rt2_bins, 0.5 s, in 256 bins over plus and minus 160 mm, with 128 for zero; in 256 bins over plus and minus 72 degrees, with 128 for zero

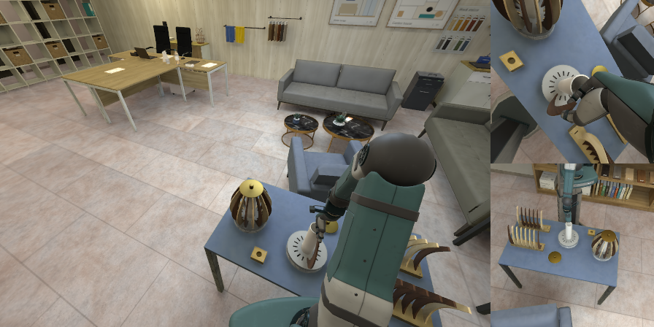R 387 -161 1070, -58 15 -80, 78 -20 -60, 4, tips 15 32 124, 16 62 125, 6 41 64. Base. Camera 24 168 1820, 75 -4 -66, -6 -100 0

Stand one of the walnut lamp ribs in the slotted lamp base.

0 127 129 129 128 128 128 248 127 118 131 127 137 131 128 128 128 128 128 128
